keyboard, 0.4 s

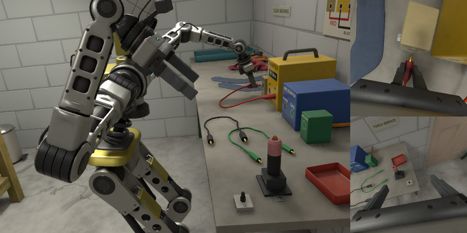R 18 149 544, 70 71 -7, -10 0 -100, 110. L 364 414 1380, 33 94 -1, -2 0 -100, 21. Base. Camera 480, -4 37 93, 100 10 0

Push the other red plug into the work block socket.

L> a1 r1 j2 x21
